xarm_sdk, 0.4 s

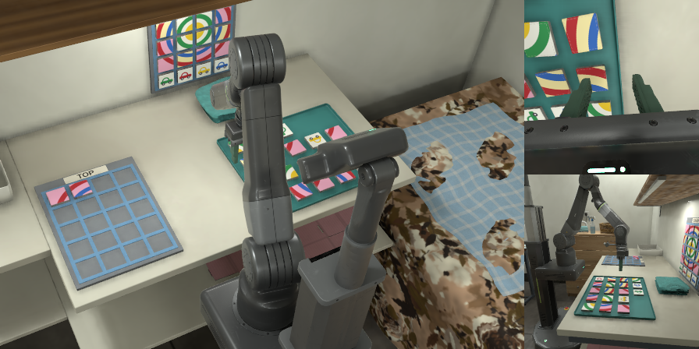R 484 -158 80, 0 1 -100, 1 100 1, 53. Base. Camera -678 526 1473, 57 -37 -74, -47 -88 7
arm.set_servo_cartesian([484.1, -158.4, 80.5, 179.7, 0.1, 179.4])
arm.set_gripper_position(406)
base.move(0.0, 0.0, 0.0)

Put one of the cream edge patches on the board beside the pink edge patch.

arm.set_servo_cartesian([456.0, -256.4, 79.7, 180.0, 0.0, 179.4])
base.move(0.0, -0.1, 0.0)
